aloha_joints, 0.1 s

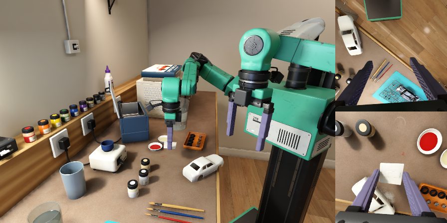R joints -32 122 39 123 113 -77 -94, 418 -243 88, 1 1 -100, -59 -80 -1, 49. L joints 131 32 -91 105 129 -100 77, 385 57 239, 0 0 -100, 0 100 0, 80. Torso joints 630. Camera 790 329 483, -50 -79 -36, -85 53 0
[2.287, 0.565, -1.588, 1.840, 2.259, -1.751, 1.336, 1.00, -0.559, 2.123, 0.683, 2.145, 1.979, -1.350, -1.646, 0.62, 0.630]

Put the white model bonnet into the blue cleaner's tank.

[2.287, 0.564, -1.588, 1.839, 2.258, -1.750, 1.336, 1.00, -0.471, 2.130, 0.710, 2.075, 2.072, -1.457, -1.541, 0.58, 0.630]
